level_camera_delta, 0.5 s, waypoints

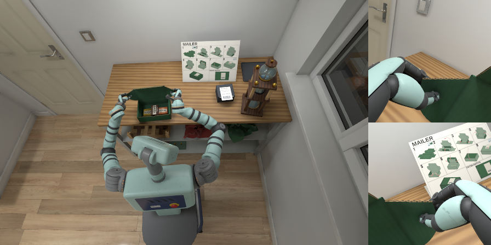R -161 986 765, -66 47 59, 67 0 74, 0, tips 12 35 103, 19 44 106, 3 50 105. L -448 984 748, 58 46 67, 76 0 -65, 0, tips 12 -36 103, 18 -45 105, 3 -50 105. Base. Camera 2001, -7 88 47, 100 8 0

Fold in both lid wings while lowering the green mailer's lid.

R478504478500529500500t503512495i498487495m500496499 L523505481500472500501t503489495i499513494m500506497 B500500500
